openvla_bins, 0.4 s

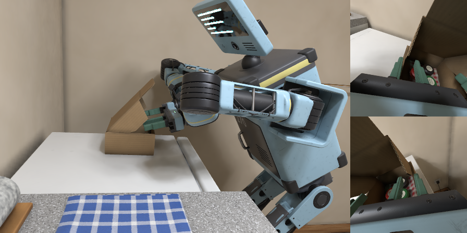R -123 -12 1075, -97 22 -6, -8 -8 99, 30. L -99 31 918, -97 23 -13, -20 -33 92, 30. Base. Camera 1225, 9 -96 -25

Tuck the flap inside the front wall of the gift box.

145 119 128 132 138 99 69 144 121 128 131 136 100 69 128 128 128
